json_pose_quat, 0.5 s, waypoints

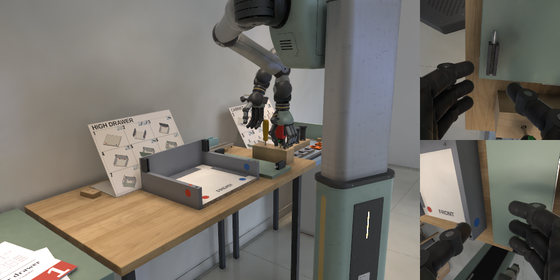R 522 -3 199, -21 46 -86, 36 -79 -50, 42, tips 0 -30 145, 23 29 146, 0 29 146, -23 29 146. L 367 -77 128, 0 -1 -100, 90 43 0, 36, tips 0 28 145, 23 -26 146, 0 -26 147, -23 -26 147. Base. Camera -866 788 521, 89 -38 -24, -40 -92 -4
{"right": {"position": [0.522, -0.003, 0.199], "rotation": [0.255, -0.943, -0.205, 0.053], "gripper": 0.042, "thumb": [0.000, -0.030, 0.145], "index": [0.023, 0.029, 0.146], "middle": [0.000, 0.029, 0.146], "ring": [-0.023, 0.029, 0.146]}, "left": {"position": [0.367, -0.077, 0.128], "rotation": [0.003, 0.535, 0.845, -0.003], "gripper": 0.036, "thumb": [0.000, 0.028, 0.145], "index": [0.023, -0.026, 0.146], "middle": [0.000, -0.026, 0.147], "ring": [-0.023, -0.026, 0.147]}, "base": [0.000, 0.000, 0.000]}

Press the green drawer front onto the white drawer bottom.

{"right": {"position": [0.522, -0.004, 0.199], "thumb": [0.000, -0.031, 0.145], "index": [0.023, 0.030, 0.147], "middle": [0.000, 0.028, 0.147], "ring": [-0.023, 0.029, 0.147]}, "left": {"position": [0.368, -0.073, 0.106], "rotation": [0.003, 0.535, 0.845, 0.000], "middle": [0.000, -0.027, 0.147], "ring": [-0.023, -0.026, 0.146]}}
